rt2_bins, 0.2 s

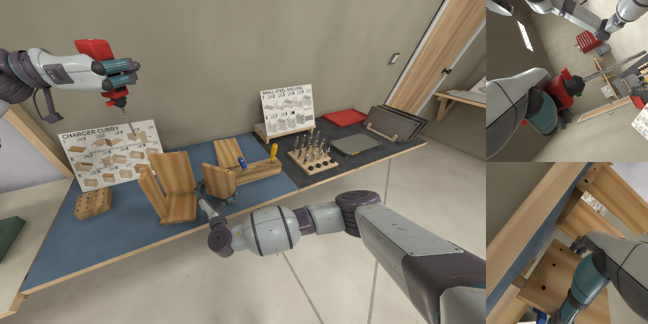R 699 -1 864, 87 -49 4, 49 87 -2, 119, tips 22 -26 145, 31 139 148, 6 139 148. L 700 153 1351, 70 -71 -2, 70 70 -11, 0, tips 13 -57 141, 27 -38 131, 8 -44 97. Base. Head -11 41. Camera 204 -16 1442, 74 -14 -66, -19 -98 0

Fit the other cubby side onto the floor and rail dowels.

0 128 128 128 128 127 127 0 128 128 128 128 128 128 128 128 128 128 128 128 128 128 128 255 128 128 128 128 128 128 128 128 128 128 128 128 128 128
